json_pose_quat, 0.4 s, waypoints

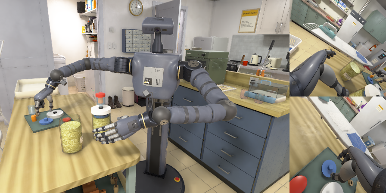R 412 -561 81, 0 0 -100, 96 -29 0, 34, tips 15 13 125, 15 80 125, 6 44 74, -10 40 66, -22 39 60. L 568 -55 164, -23 -92 -33, -97 23 3, 96, tips 15 22 118, 21 -116 119, 4 -116 119, -13 -117 116, -28 -114 95. Base. Camera 1146 287 502, -91 -29 -31, -32 95 4
{"right": {"position": [0.412, -0.561, 0.081], "rotation": [0.000, -0.802, -0.597, -0.002], "gripper": 0.034, "thumb": [0.015, 0.013, 0.125], "index": [0.015, 0.080, 0.125], "middle": [0.006, 0.044, 0.074], "ring": [-0.010, 0.040, 0.066], "little": [-0.022, 0.039, 0.060]}, "left": {"position": [0.568, -0.055, 0.164], "rotation": [0.461, 0.515, -0.633, 0.348], "gripper": 0.096, "thumb": [0.015, 0.022, 0.118], "index": [0.021, -0.116, 0.119], "middle": [0.004, -0.116, 0.119], "ring": [-0.013, -0.117, 0.116], "little": [-0.028, -0.114, 0.095]}, "base": [0.000, 0.000, 0.000]}

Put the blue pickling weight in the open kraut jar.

{"right": {"position": [0.411, -0.562, 0.073], "middle": [0.006, 0.044, 0.075], "little": [-0.021, 0.039, 0.060]}, "left": {"position": [0.590, -0.138, 0.119], "rotation": [0.536, 0.450, -0.584, 0.411], "thumb": [0.015, 0.022, 0.117], "index": [0.021, -0.116, 0.118], "middle": [0.004, -0.116, 0.120], "ring": [-0.013, -0.117, 0.115]}}
